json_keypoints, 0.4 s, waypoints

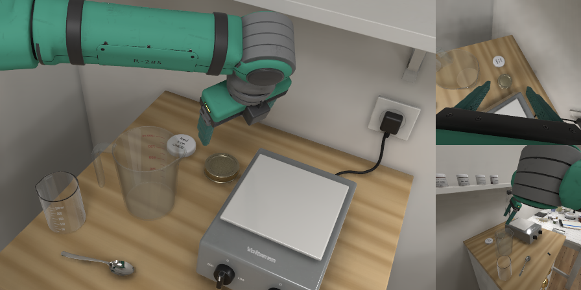R 537 -569 1077, 49 -9 -87, 15 -97 19, 100. Camera -40 -322 1603, 69 -27 -68, -32 -95 5
{"arm": {"points": [478.0, -558.8, 1180.7, 527.9, -511.0, 1065.5, 546.5, -627.9, 1088.1]}}

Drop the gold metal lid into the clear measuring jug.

{"arm": {"points": [541.1, -595.0, 1063.8, 570.2, -525.9, 952.4, 616.2, -636.9, 960.7]}}
